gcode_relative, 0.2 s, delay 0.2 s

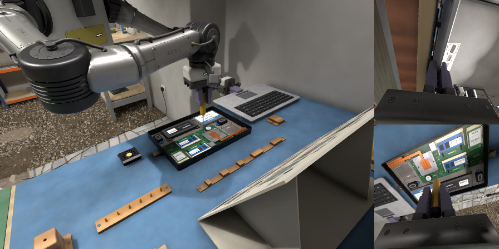R 545 -140 145, 0 0 -100, -79 -61 0, 16. L 639 231 12, 75 -66 0, 0 0 100, 5. Base. Camera 659 -672 406, -26 80 -54, 96 26 -7

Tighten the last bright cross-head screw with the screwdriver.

T1 G91 G1 X0.0 Y1.7 Z-0.1 A0.0 B0.0 C25.6 S0.0
T2 G91 G1 X0.0 Y0.0 Z0.0 A0.0 B0.0 C0.0 S0.0
